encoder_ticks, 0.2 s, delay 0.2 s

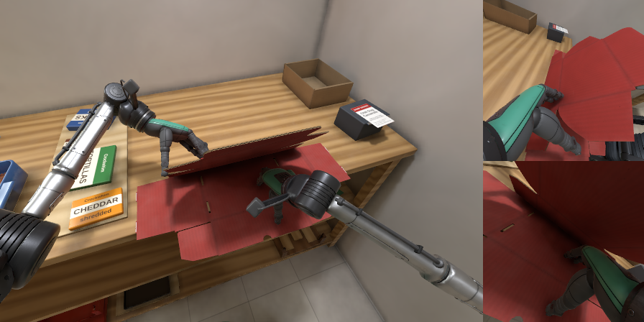R joints 27 38 -51 122 17 -70 41, 430 -52 859, 7 5 -100, 93 35 8, 96, tips 15 -12 122, 21 106 124, 5 115 124, -13 107 122, -28 104 102. L joints 45 29 -22 71 91 -102 -6, 464 153 949, -71 -38 -59, -60 77 22, 96, tips 15 12 123, 21 -102 125, 4 -106 125, -13 -107 122, -28 -104 102. Torso joints 290. Base. Head 3 43. Camera 114 4 1345, 68 3 -73, 5 -100 0
2358,2479,1471,3434,2237,1254,2519,96,15,-12,122,21,106,124,5,115,124,-13,107,122,-28,104,102,2556,2374,1793,2856,3079,890,1976,96,15,12,123,21,-102,125,4,-106,125,-13,-107,122,-28,-104,102,290,0,0,2048,2078,2533

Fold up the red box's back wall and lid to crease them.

2407,2442,1470,3379,2330,1175,2480,88,17,-8,124,21,106,124,4,92,127,-13,107,122,-28,104,102,2508,2365,1884,2795,3153,960,2155,96,15,12,123,21,-107,123,4,-105,125,-13,-107,122,-28,-104,102,290,0,0,2048,2078,2533
